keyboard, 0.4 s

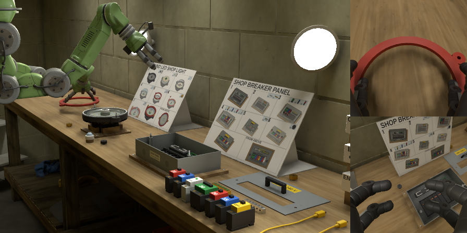R -59 210 1772, 69 72 5, 8 -1 -100, 48, tips 18 -32 131, 18 32 130, -18 32 130, -18 -33 131. L -521 482 2585, -27 70 66, 92 0 39, 126, tips 18 87 138, 18 -87 138, -18 -79 146, -18 79 146. Base. Camera 544, 0 22 98, 100 0 0

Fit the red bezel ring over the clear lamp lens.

L> d1 r16 s1 middle 0 10 6 ring 0 -10 6
